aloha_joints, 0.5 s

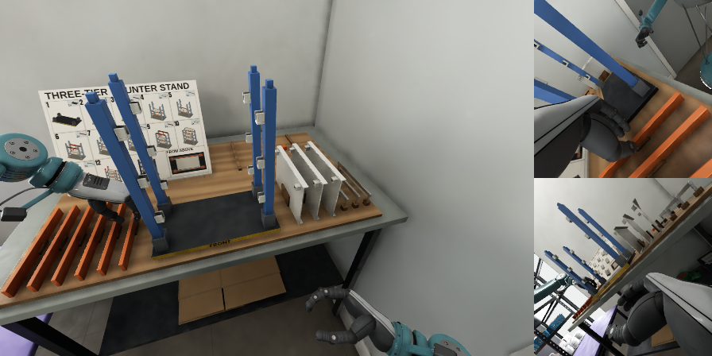R joints -26 12 13 117 114 -56 -9, 324 -161 809, 7 100 3, 100 -7 -2, 37, tips 16 21 124, 21 73 125, 4 73 125. L joints 103 37 -100 62 129 -63 -78, 629 201 879, 14 0 -99, 1 100 0, 18, tips 15 -30 125, 21 -64 125, 4 -64 125. Torso joints 213. Base. Head -16 38. Camera 192 -24 1279, 76 -22 -61, -27 -96 0
[1.801, 0.640, -1.740, 1.089, 2.253, -1.093, -1.369, 0.19, 0.015, -0.030, 0.125, 0.021, -0.064, 0.125, 0.004, -0.064, 0.125, -0.446, 0.208, 0.234, 2.036, 1.992, -0.978, -0.157, 0.38, 0.016, 0.021, 0.124, 0.021, 0.073, 0.125, 0.004, 0.073, 0.125, 0.213, 0.000, 0.000, 0.000, -0.278, 0.662]

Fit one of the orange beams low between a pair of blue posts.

[1.753, 0.635, -1.729, 1.078, 2.240, -1.064, -1.392, 0.19, 0.015, -0.030, 0.125, 0.021, -0.064, 0.126, 0.004, -0.064, 0.126, -0.447, 0.208, 0.234, 2.036, 1.992, -0.978, -0.157, 0.38, 0.016, 0.022, 0.124, 0.021, 0.073, 0.126, 0.004, 0.073, 0.125, 0.213, 0.000, 0.000, 0.000, -0.277, 0.662]
